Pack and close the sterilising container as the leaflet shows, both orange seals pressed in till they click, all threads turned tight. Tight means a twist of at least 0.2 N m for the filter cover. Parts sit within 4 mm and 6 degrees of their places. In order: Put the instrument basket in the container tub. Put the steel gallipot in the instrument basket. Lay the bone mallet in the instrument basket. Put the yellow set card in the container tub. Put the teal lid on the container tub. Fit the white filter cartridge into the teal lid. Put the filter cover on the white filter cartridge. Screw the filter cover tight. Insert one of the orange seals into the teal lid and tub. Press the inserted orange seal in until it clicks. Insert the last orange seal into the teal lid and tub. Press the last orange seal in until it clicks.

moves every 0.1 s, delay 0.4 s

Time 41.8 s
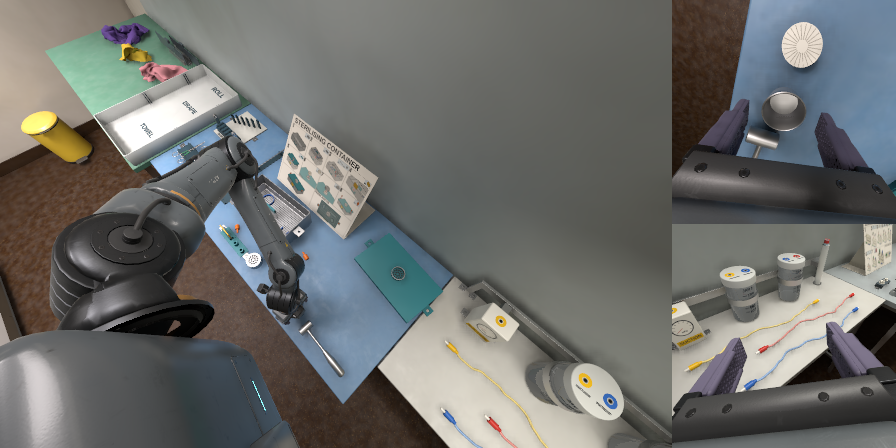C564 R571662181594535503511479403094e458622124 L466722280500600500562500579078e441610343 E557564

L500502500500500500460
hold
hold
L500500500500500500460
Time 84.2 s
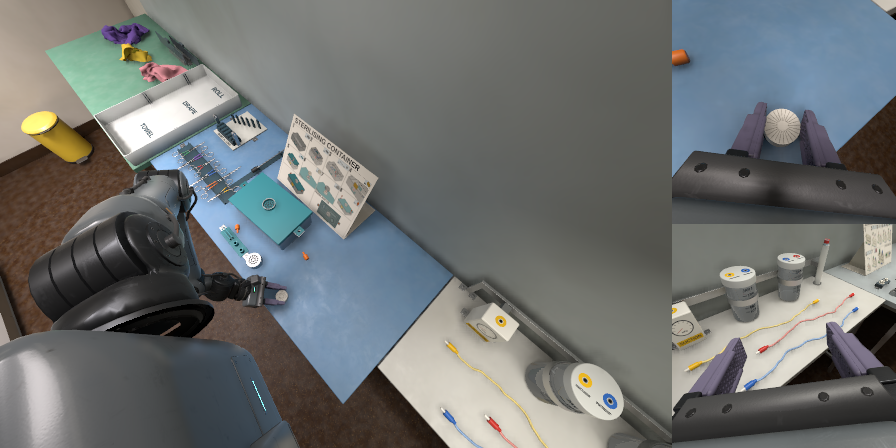C564 R571662181594535503511479403094e458622124 L455723292578563498498500400040e405615329 E557564

L498452517
L494456533
L493465547500497499500
L492476558500484499500
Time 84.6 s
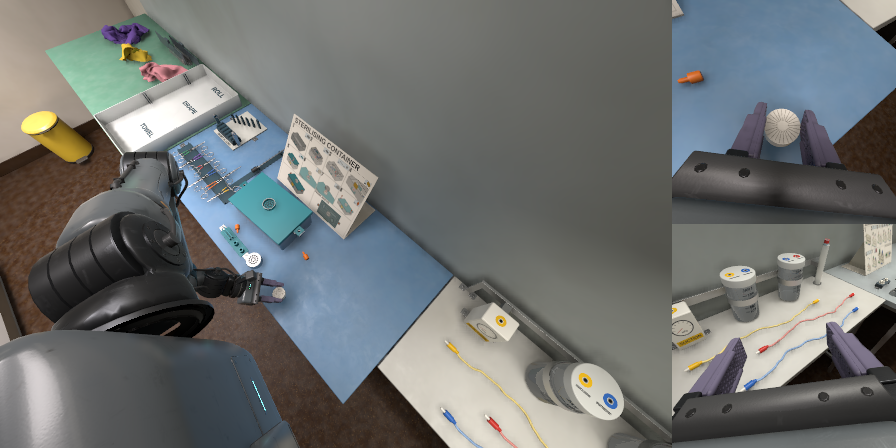C564 R571662181594535503511479403094e458622124 L455711293577563498498500400040e403608334 E557564

L490486563500470500500
L489494564500461500500
L488497563501458500500
L487499560501458500500
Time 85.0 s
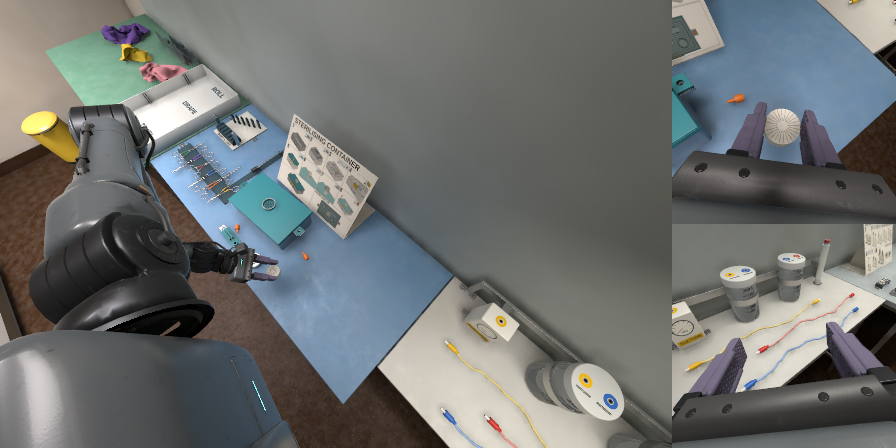C564 R570662181594535503511479403094e458622124 L452693313577563506508500400040e396582340 E557564

L485500558501458500500
L485501557500457500500
L485502556500458500500
L485504553500461501500
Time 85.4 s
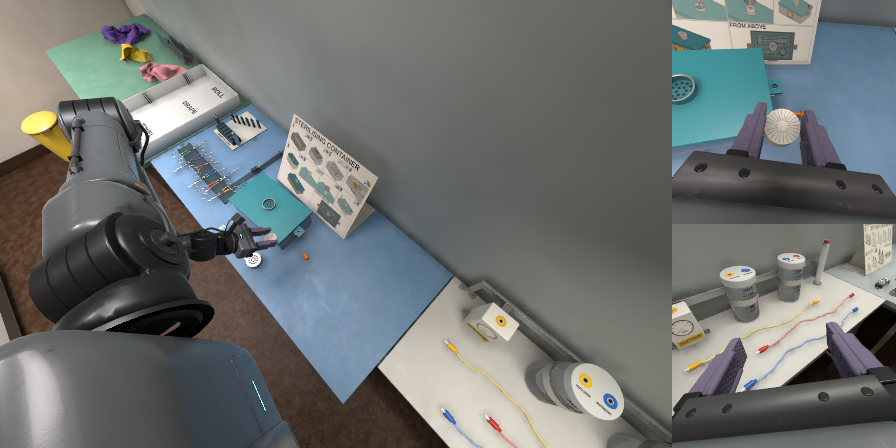C564 R571662181594535503511479403094e458622124 L448690337564563543556500417040e396582340 E557564

L485506548500465501500
L488508539500472500500
L491511528500480500500
L494509516500488501500
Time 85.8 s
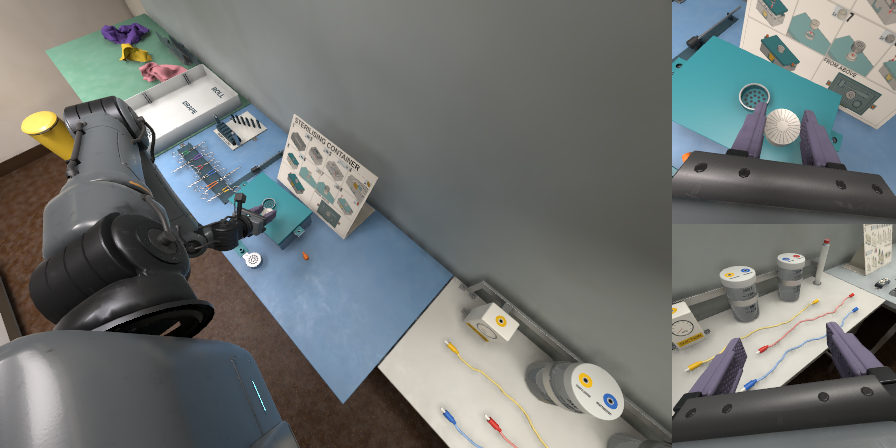C564 R571662181594535503511479403094e458622124 L441691364522563574596500472040e398583341 E557564

L498504506
L500501500499499500500
hold
hold
